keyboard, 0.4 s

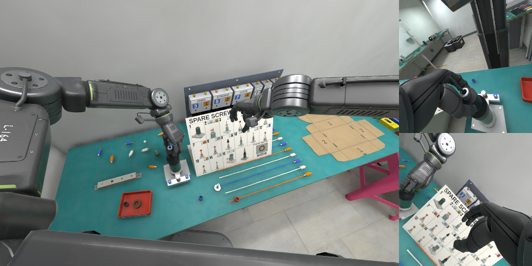R 131 368 323, 0 100 0, -44 0 90, 40, tips 12 13 105, 20 66 105, 5 65 105, -8 34 56, -18 33 50. L -112 504 306, -16 97 -19, -78 -1 62, 31, tips 13 -17 104, 20 -61 105, 5 -60 105, -8 -34 51, -17 -33 46. Base. Head 4 52. Camera 700, 0 79 61, 100 0 0

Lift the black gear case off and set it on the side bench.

R> x1 L> a3 q46 x15 ring 0 -1 -2 little 0 -1 -1
